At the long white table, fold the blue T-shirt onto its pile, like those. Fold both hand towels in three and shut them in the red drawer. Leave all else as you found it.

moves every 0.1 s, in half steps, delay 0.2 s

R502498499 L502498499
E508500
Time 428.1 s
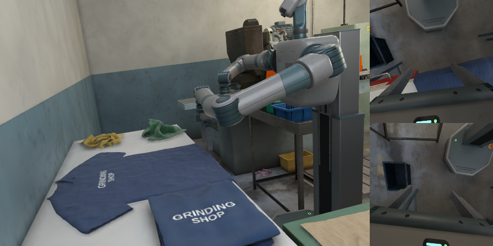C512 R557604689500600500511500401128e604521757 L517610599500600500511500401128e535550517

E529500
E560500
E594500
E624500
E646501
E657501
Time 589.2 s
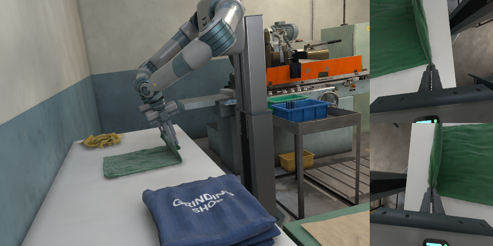C512 R462591609531595496407529477006e444513696 L478588549527595517593470520004e526485500

R464532491502500488500 L454540490502502488500
R464534493502500488500 L456542490502500490500
R466536493502500490500 L458544490502500490500
R468538495502500492500 L462546493502500492500
R474538495502498494500 L466544493500500492500
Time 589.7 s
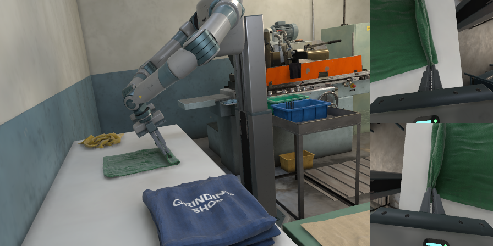C512 R454598607540592498410538478006e446514689 L468597546535592519591462518004e513492507

R480532497 L474538495500500494500
R486524497500500496500 L480528497
R492514500500500498500 L490518498
hold
hold
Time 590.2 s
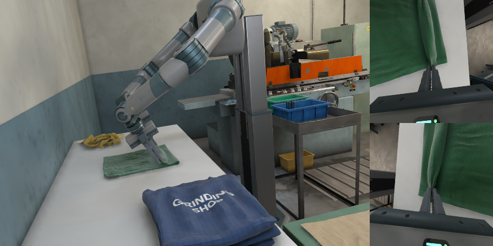C512 R450605605543590499412542478006e449515681 L462604545539590520589458518004e506498514

hold
hold
L502498502500500498500
R500498502500500500513 L502496502500500498516
R498496502 L500494502
R496490502500500500530 L496488502500500500521
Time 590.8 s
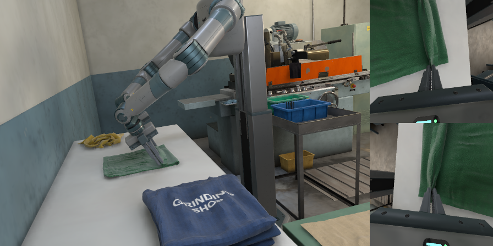C512 R449605606543590499412542478008e450515681 L462605545539590519589458518017e506498515

R494482500 L492480500
R488472498500500500506 L488472500500500500506
R482460497 L482458497
R478448497 L476448497500500502500
R478436497498500506500 L476436497498500506500e495462484
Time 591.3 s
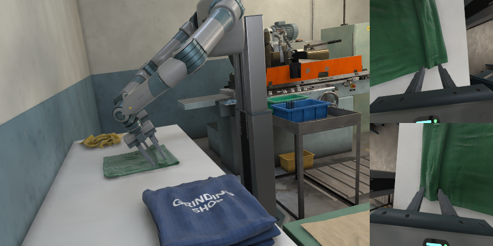C512 R447601605543590499412542478044e448513681 L460601544539590519589457518044e505496514

R480432499498500512500 L480434499498500512500
R488448500 L488448498
L496470500
L500488502
hold
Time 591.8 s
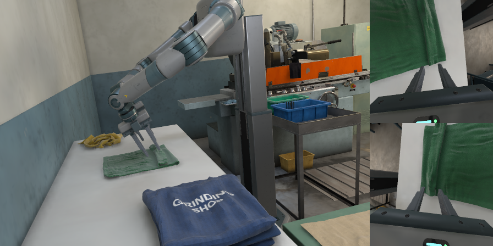C512 R443591604539592499410537478044e444508684 L456591543534592519591462518044e506490511

R500498502
hold
hold
R508498506498500506497 L512498506498500504497
R514498507498500510495 L522500509496500510495
